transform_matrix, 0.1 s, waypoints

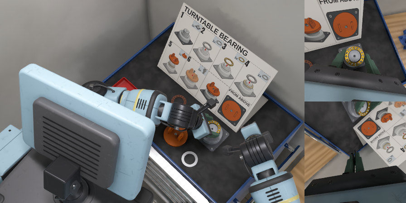R 478 -316 196, 56 10 -82, 46 78 41, 5. L 485 -167 78, 42 -40 -82, -68 -73 1, 56. Base. Camera -36 -322 1332, 35 28 -89, 53 -85 -6
right matrix: -0.683 0.464 0.564 0.478 0.612 0.785 0.096 -0.316 -0.398 0.411 -0.820 0.196; gripper: 0.005
left matrix: 0.602 -0.679 0.420 0.485 -0.551 -0.734 -0.396 -0.167 0.577 0.007 -0.817 0.078; gripper: 0.056
base: 0.000 0.000 0.000

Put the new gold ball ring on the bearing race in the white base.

right matrix: -0.683 0.463 0.564 0.479 0.612 0.785 0.097 -0.317 -0.398 0.412 -0.820 0.196; gripper: 0.000
left matrix: 0.605 -0.676 0.420 0.486 -0.550 -0.737 -0.394 -0.166 0.576 0.007 -0.818 0.073; gripper: 0.051
